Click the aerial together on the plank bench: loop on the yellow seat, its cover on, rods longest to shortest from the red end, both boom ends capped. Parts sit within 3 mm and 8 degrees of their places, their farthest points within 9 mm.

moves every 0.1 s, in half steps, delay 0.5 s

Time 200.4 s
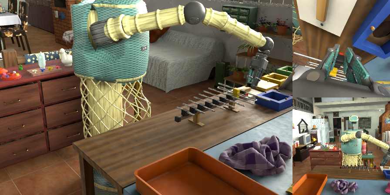C522 R646653681468590471568500427022e558554669

R498514501
R500520500
R502524499
R500524497
R500524497
R502520496
R502518496
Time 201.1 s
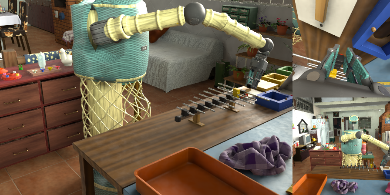C522 R646656681468590471568500427022e558556669

R502516496
R502512499
R500506500
hold
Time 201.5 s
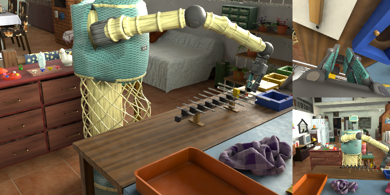C522 R647661680468590471568500427022e559559669

hold
R497498497
R496498495
R492498494
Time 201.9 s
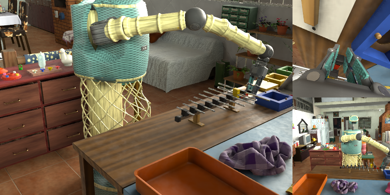C522 R647664679468590471568500427022e559562669

R489500493e495484497
R489500491500504500500e496488495
R489500491500508500500
R492500491500508500500
R495500494500506500500
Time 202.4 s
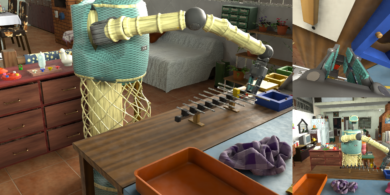C522 R646664679468590471568500427022e559561669

hold
hold
hold
hold
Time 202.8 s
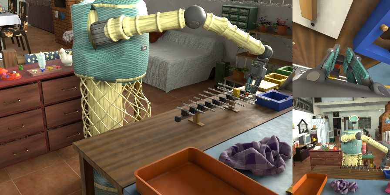C522 R644664676467590472565500424022e558559667

R499498498
R495498497
R492500494
R488500492
R487500490
R485500489
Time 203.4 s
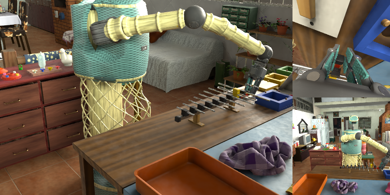C522 R643664676466590472564500423022e558559666

hold
hold
R485502489
R484502487
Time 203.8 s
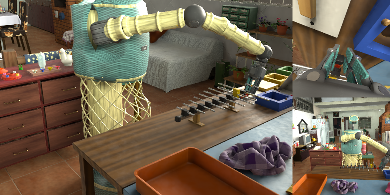C522 R643663676468591473564500423022e557557665

R483502486
hold
hold
R485500489
R491500492
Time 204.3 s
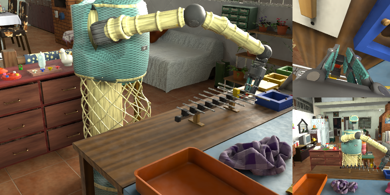C522 R643663676468591473564500423022e557556664

R495498497
R499498498
R499498498
R500498500
hold
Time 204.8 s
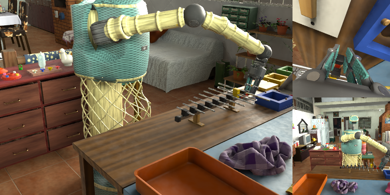C522 R643663676468591473564500423022e557557664

R498500501
R500500503500500500510
R501500502500500500509
R500498500
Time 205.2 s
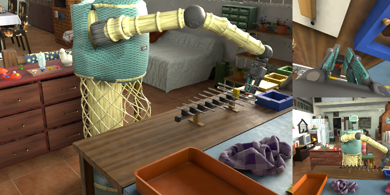C522 R643663676466590473563500423022e557558666

R499498498
hold
R500500497
R499500498500498500500
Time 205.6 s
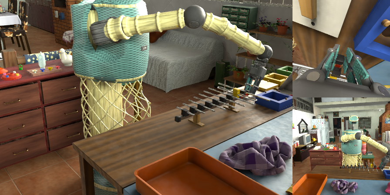C522 R643663676466590472564500423032e558558666

R497500503500486500500
R496498508500474500500
R505498512500480500500
R514502514
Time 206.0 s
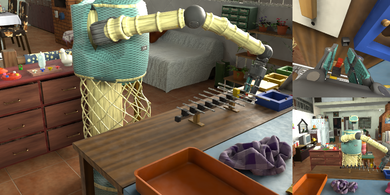C522 R643663676466590472564500423031e558558666

R520504514
R520502514
R512500508
hold
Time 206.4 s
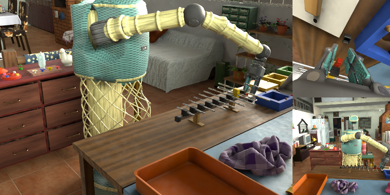C522 R643663677470590469573500431031e557556666

hold
hold
R498500501499500498476
hold
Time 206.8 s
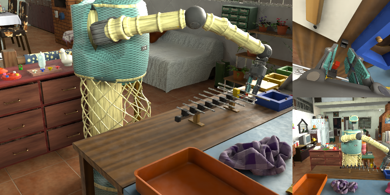C522 R647663680470590468573501432031e559559670

R500498500
hold
R500500500501502502500
R502500496500514500500
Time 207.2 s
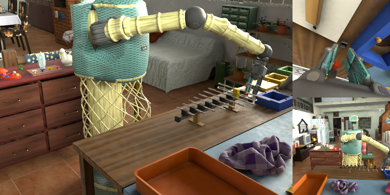C522 R647664680471590468573500432030e559560670

R502500490500526500500
R491500486500520500500
R481500484
R479498484
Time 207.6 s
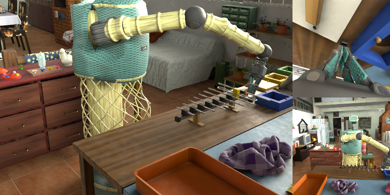C522 R647663680470590468573500432005e559560670

R481498487
hold
R500500500
R513500510
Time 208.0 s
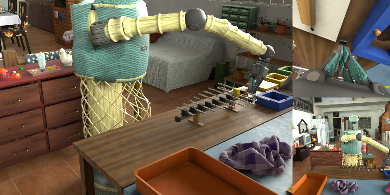C522 R646664678466590472564500423005e559562669

R524500519e516522531
R522500520e514518532
R516496516
R507484505
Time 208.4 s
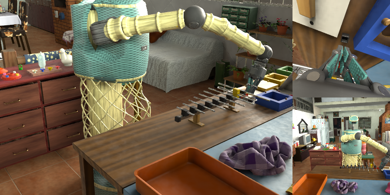C522 R643664676467590472564500423005e558559665

R503474500
R497462497
R495460497
R495474497
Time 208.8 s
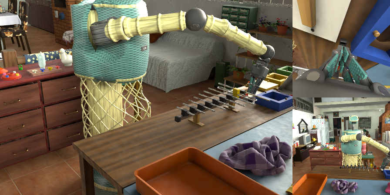C522 R648663679466590472564500423005e560563671

hold
R500500500
hold
R498504501500498500500
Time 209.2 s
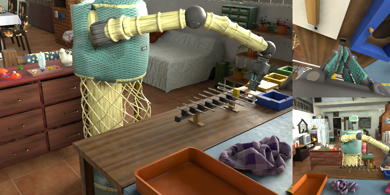C522 R648657679467590472564500423005e559559670

R500532506500486500500
R499556508500476500500
R501544504500496500500
R499514493500520500500
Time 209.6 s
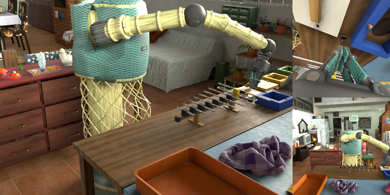C522 R647655679466590472564500423005e558557669

R490500485500518500500
R480498480
R477498482
R480498486e490476485
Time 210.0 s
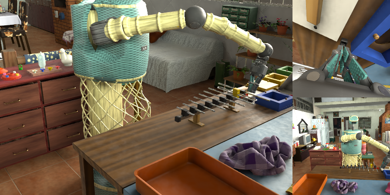C522 R647663680469590470570500428005e559561670

R488500492
R496500498
R511500509
R527500519
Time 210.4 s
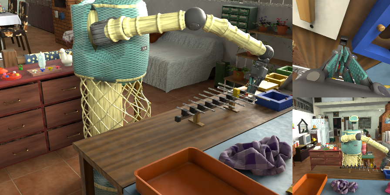C522 R645664676466590472564500423005e559561667

R526500522
R517500517
R508486506
R503472500
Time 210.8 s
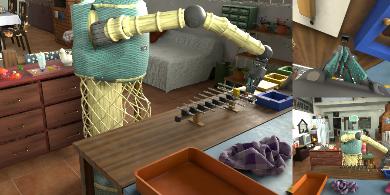C522 R643663676466590472564500423005e557558666

R497462497
R493460498
R496472498
R499490498
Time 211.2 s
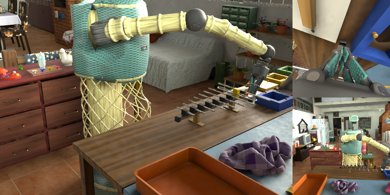C522 R648663679466590472564500423005e560562671

hold
hold
R499498498500502500527
R499496498
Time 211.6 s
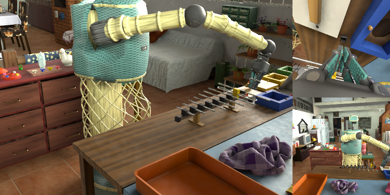C522 R647655679466590472564500423005e558557670

R500494500
R500490503500502497500
R498486501499506493500
R498484501500508487500
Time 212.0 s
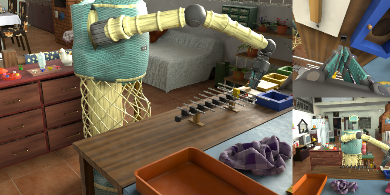C522 R647655679466590472564500423005e558557670

R497486503499512483500
R497486503499516480500
R497490503501518476500
R498492501498520473500e476448484
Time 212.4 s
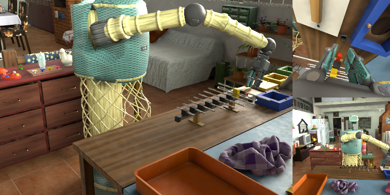C522 R647653679467590473562499422032e558556669

R497492503498520473500e477448488
R498492504500520472500e477452488
R498494504500522472500
R497496503500522472500
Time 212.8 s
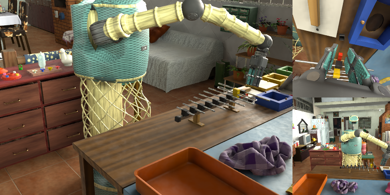C522 R647650679477594475553490416032e555548665

R497496503498520473500
R498496504498520473500
R498496504500520472500
R497498503500520472500
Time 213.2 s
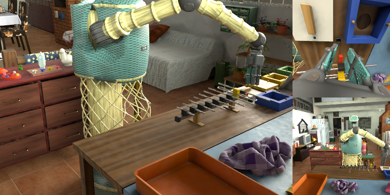C522 R646649680496597476533478408032e548535662

R497498503498520473500
R497498503498522473500
R498500504498522473500e493464548
R497500503498520473500e495472538
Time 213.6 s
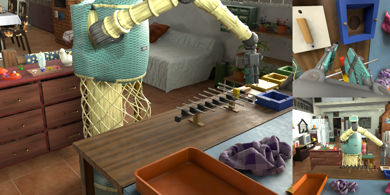C522 R646649681511596474515473405032e545527663

R497498503498520473500e496478532
R496498501498520473500e496482532
R497500503498520473500e498486535
R497502505500522472500e501492533
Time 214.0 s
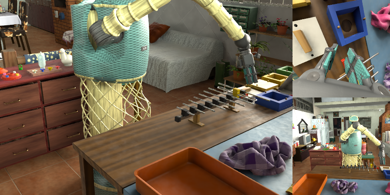C522 R645649681528591469491471405032e542517673

R497500503498522470500e502498521
R498502501497522471500e506506508
R497504503498522473500e509514495
R497506503498522473500e510522484
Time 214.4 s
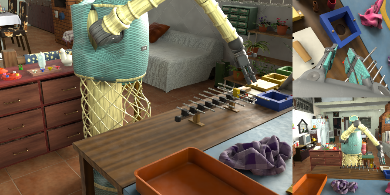C522 R645649681540584464473473408032e542513678

R497506503498522473500e512530474
R496506501500520472500e514534467
R497506503498518473500e516538466
R497510500498518476500e516544466
